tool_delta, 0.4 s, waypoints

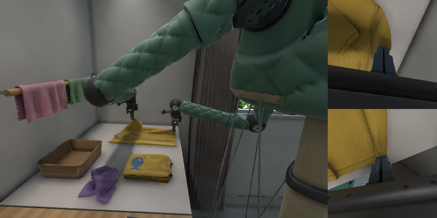R 85 442 1141, -2 95 33, 5 -32 94, 2. L -220 378 1184, 1 95 33, 4 -33 94, 1. Base. Camera 494, 1 25 97, 100 -3 0

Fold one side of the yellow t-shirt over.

R500479489484499500498 L500443471485500500499 B500500500
